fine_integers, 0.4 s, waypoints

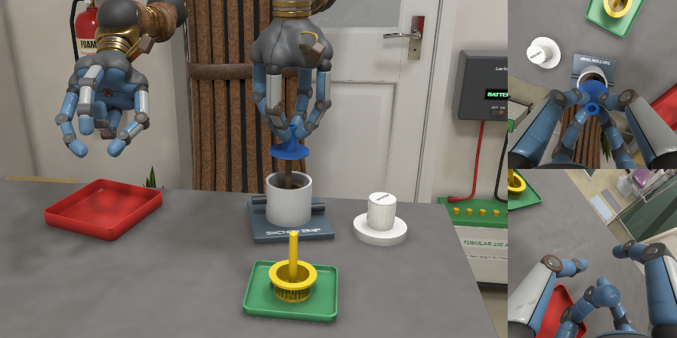R 710 -299 180, 80 -7 -59, -9 -100 0, 30, tips 0 -24 179, 59 0 179, 0 25 179, 26 0 114. L 670 12 185, 1 0 -100, 82 -57 1, 18, tips 0 18 179, 19 0 179, 0 -19 180, -19 0 178. Camera 1486 -118 470, -91 8 -40, 9 100 -1
70971,-29941,18040,27636,-1212,14033,2973,0,-2449,17921,5920,-3,17914,1,2484,17901,2594,1,11377,67013,1207,18490,27770,14499,187,1805,0,1833,17940,1946,-17,17939,-14,-1932,17953,-1856,4,17849

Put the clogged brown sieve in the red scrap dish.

68052,-21282,17606,28329,893,14260,2964,0,-2522,17843,5931,-2,17907,1,2472,17903,2568,1,11382,68898,4806,20522,26281,14839,2635,320,100,633,17290,345,-118,17087,-15,-280,17052,-554,210,17148
